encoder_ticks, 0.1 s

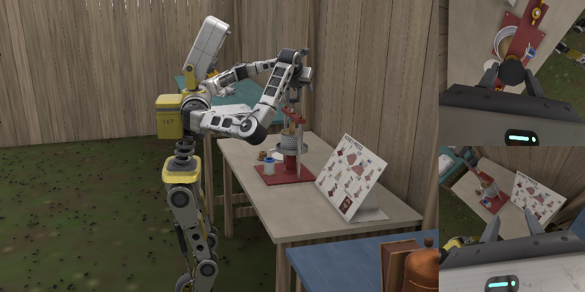R joints 87 47 -36 93 -78 95 -9, 477 -188 583, 38 65 -66, 87 -50 0, 52. L joints 106 46 -91 67 -84 103 -45, 531 331 408, 1 -1 -100, -92 -38 0, 55. Torso joints 472. Base. Camera 152 -1862 946, 0 94 -33, 100 -1 -3
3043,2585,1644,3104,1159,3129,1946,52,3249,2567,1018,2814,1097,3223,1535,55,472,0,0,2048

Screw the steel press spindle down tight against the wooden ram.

3044,2584,1643,3103,1158,3129,1946,52,3239,2564,1032,2805,1090,3230,1234,45,472,0,0,2048
